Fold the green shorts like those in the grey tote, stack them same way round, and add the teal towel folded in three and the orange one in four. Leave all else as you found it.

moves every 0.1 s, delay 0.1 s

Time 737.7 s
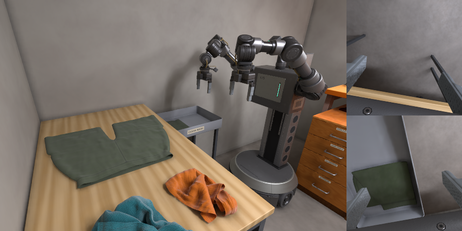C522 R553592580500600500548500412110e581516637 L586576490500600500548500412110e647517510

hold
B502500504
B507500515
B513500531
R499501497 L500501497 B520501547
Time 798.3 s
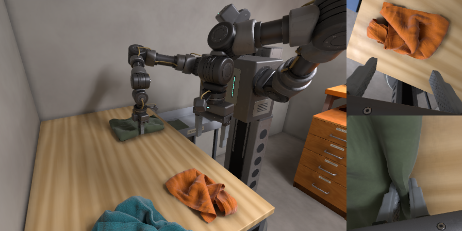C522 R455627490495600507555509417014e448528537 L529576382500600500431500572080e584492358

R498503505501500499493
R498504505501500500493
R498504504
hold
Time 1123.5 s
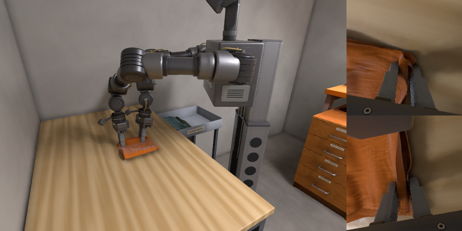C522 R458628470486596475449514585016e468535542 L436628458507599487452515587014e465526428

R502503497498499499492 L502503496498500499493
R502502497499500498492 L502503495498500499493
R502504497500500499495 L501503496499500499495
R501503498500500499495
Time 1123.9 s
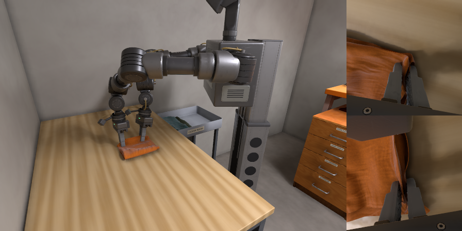C522 R458627469487596473449516584010e468535542 L437628457507599485452517586005e465526428

R501503499500500500495
hold
R501504500
R501503500
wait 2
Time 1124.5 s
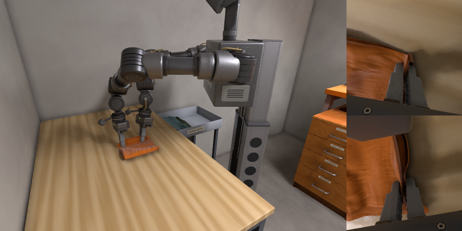C522 R458627468487595473449517584008e468535542 L437628457508599485452517586005e465526428

hold
R502494499501499499500 L501492497499500499500
R503484498501499498500 L502481495
R503476496 L502473495
R504473496 L502471495
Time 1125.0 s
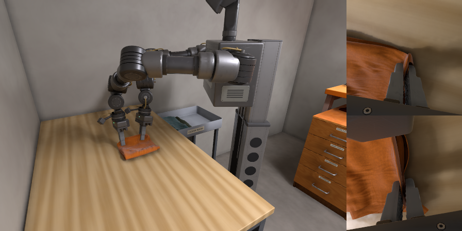C522 R459623468488596473449517584007e468531542 L438624456509598484453518586005e465521426

R504469494501499500500 L502468494500499500500
R504468494502499500500 L503467492501499500500
R504467493502499500500 L503465491502498501500
R503468493503499500500 L504465490503497501500
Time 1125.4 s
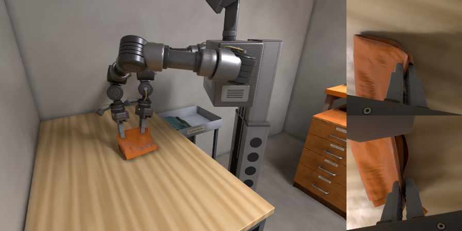C522 R460610465488596475448516584007e469522539 L439611453509599485452517586005e467512420

R503469494503498500500 L503467492503496501500
R502473497503497501500 L502471494503496500500
R499477500503495501500 L501475496503495500500e507482487
R497481504503494501500 L500479498503494501500e508480489
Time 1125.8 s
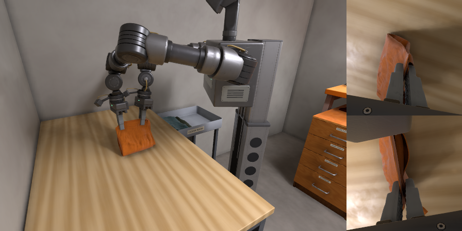C522 R461599463488597478445512583007e471513536 L440599450509599490447513584005e469505413

R496483506503492501500 L499482499503491501500e508481491
R494484508503490501500 L499483500504489501500e507486490
R493485509503488502500 L499483501504486502500
R492487511503487502500 L499485502504485502500
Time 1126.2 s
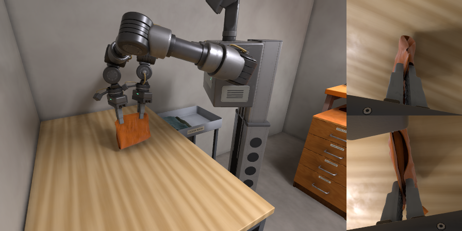C522 R459592466489597481435508576007e472507538 L440592450508600496437509577005e472499409

R491489511503486502500 L499487502503485502500
R490490512503485502500 L499489503503485502500
R490492512503486502500 L499491504503485502500
R490494512503487502500 L499493504503485502500
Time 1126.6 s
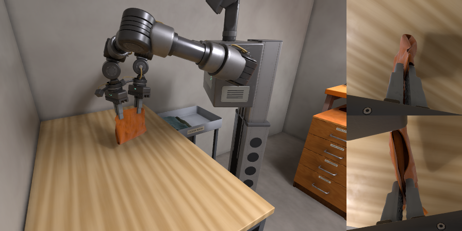C522 R455587470489598483422502562007e472503540 L440587451505600501422503563005e474498405

R490496511502487503500 L499496505503486503500
R490497510502487503500 L498497505503487503500
R489498511502488503500e501492505 L498498506502487503500
R488498512502488502500 L497498507502487503500
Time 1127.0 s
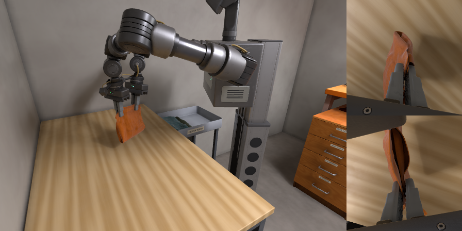C522 R452586474489598483413498549007e472501543 L440585453502600506413499549005e474499402

R488498513502488503500 L497498508502487503500
R488499512502488503500 L497498509502487503500
R487499513502488503500 L497498509501487503500
R486499513501488503500 L497498510501488503500
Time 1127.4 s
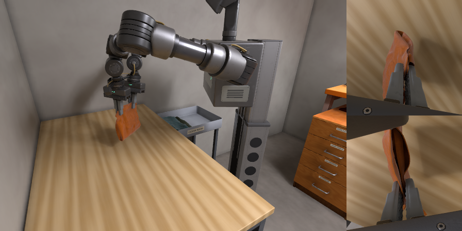C522 R446585479487598485405493532007e473498546 L438584456496600508405493530005e474500402

R486498513501488503500 L496498511501488503500
R486499514501488503500 L496499512501487503500
R485499514501488503500 L495499513501487503500
R486499513500489503500 L495499512501488503500
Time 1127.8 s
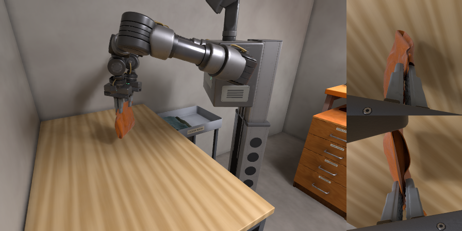C522 R441585484486598484402489518007e472497549 L437584460491599508402490516005e473500404

R491500509500493502500 L497499508501492502500
L499500503
R500500500
hold
